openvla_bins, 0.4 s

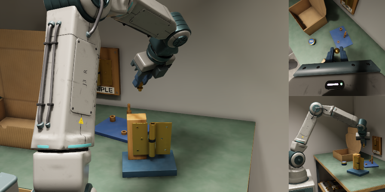R -12 -43 1184, -38 55 75, 77 -25 58, 18. Base. Camera 1494, -1 -93 -38

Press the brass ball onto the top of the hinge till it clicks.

148 165 76 129 176 148 0 128 128 128
